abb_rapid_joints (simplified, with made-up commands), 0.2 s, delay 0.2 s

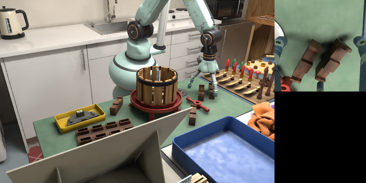R joints -10 23 111 -1 35 -33, 435 89 38, 2 3 -100, 72 69 4, 142, tips 0 -81 146, 71 41 146, -71 41 146. Torso joints 243. Base. Camera 1138 -778 576, -74 48 -47, 54 84 -1
MoveAbsJ [-10.4,22.9,111.2,-0.6,35.1,-33.2], v10, fine, tool0;
g_MoveTo 142.1;
Set_thumb [0.0,-81.5,146.5];
Set_index [71.2,41.1,146.4];
Set_middle [-70.9,41.1,146.4];
Set_torso [243.3];
Set_base [0.0,0.0,0.0];

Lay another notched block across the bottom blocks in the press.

MoveAbsJ [-10.4,23.8,111.4,-0.7,33.8,-33.2], v20, fine, tool0;
Set_thumb [0.0,-81.6,146.4];
Set_index [69.2,40.0,146.4];
Set_middle [-69.0,39.9,146.4];
Set_base [-0.1,0.1,0.0];
